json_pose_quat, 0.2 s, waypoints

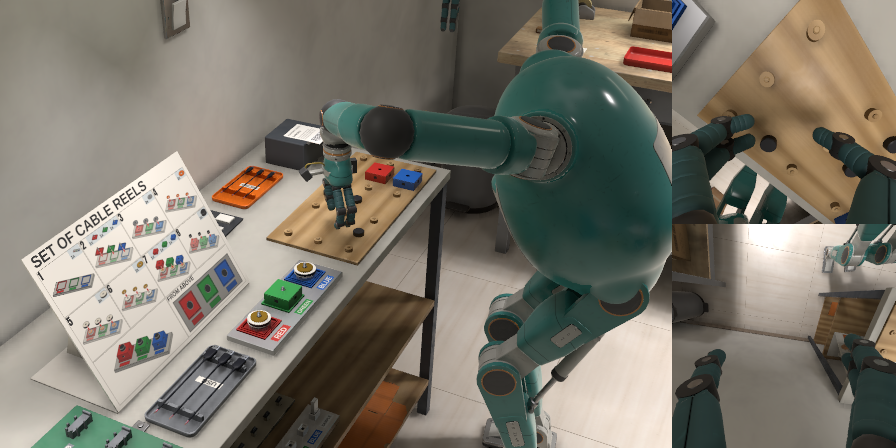R 335 -508 275, 0 0 -100, 0 100 0, 126, tips 0 -75 146, 12 74 147, -12 74 147. L 468 197 51, 0 0 -100, 54 -84 0, 60, tips 0 39 137, 12 -38 139, -12 -38 138. Base. Camera 58 1808 1058, 21 -82 -53, -97 -25 0
{"right": {"position": [0.335, -0.508, 0.275], "rotation": [0.000, 0.000, 1.000, -0.001], "gripper": 0.126, "thumb": [0.000, -0.075, 0.146], "index": [0.012, 0.074, 0.147], "middle": [-0.012, 0.074, 0.147]}, "left": {"position": [0.468, 0.197, 0.051], "rotation": [0.002, -0.960, -0.281, 0.000], "gripper": 0.060, "thumb": [0.000, 0.039, 0.137], "index": [0.012, -0.038, 0.139], "middle": [-0.012, -0.038, 0.138]}, "base": [0.000, 0.000, 0.000]}

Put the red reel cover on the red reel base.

{"right": {"position": [0.334, -0.508, 0.275]}, "left": {"position": [0.460, 0.142, 0.051], "rotation": [-0.001, -0.979, -0.206, 0.000], "index": [0.012, -0.038, 0.138]}}
